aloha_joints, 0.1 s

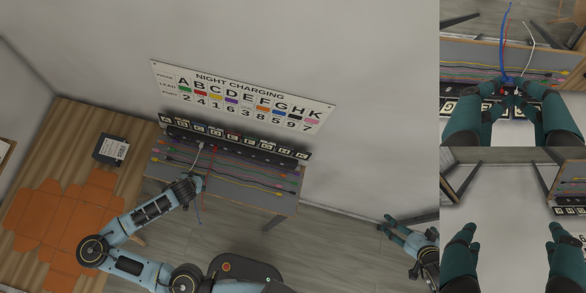R joints 26 76 22 132 -92 109 128, 391 -349 1229, 57 0 -82, 0 100 0, 112, tips 19 -66 131, 19 66 131, -19 66 131, -19 -66 131. L joints 99 95 -103 137 68 -72 -38, 408 335 1005, 40 4 -92, -10 100 0, 10, tips 19 8 128, 19 -18 132, -19 -4 130, -19 7 130. Torso joints 741. Base. Camera 150 156 2227, 32 9 -94, 27 -96 0
[1.723, 1.654, -1.802, 2.394, 1.189, -1.257, -0.672, 0.09, 0.019, 0.008, 0.128, 0.019, -0.018, 0.132, -0.019, -0.004, 0.130, -0.019, 0.007, 0.130, 0.454, 1.332, 0.387, 2.305, -1.597, 1.896, 2.237, 1.00, 0.019, -0.066, 0.131, 0.019, 0.066, 0.131, -0.019, 0.066, 0.131, -0.019, -0.066, 0.131, 0.741, 0.000, 0.000, 0.000]

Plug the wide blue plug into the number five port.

[1.710, 1.747, -1.804, 2.340, 1.184, -1.235, -0.717, 0.00, 0.019, -0.001, 0.124, 0.017, -0.002, 0.126, -0.019, 0.009, 0.123, -0.019, -0.007, 0.123, 0.454, 1.333, 0.387, 2.305, -1.597, 1.896, 2.238, 1.00, 0.019, -0.066, 0.131, 0.019, 0.066, 0.131, -0.019, 0.066, 0.131, -0.019, -0.066, 0.131, 0.741, 0.000, 0.000, 0.000]
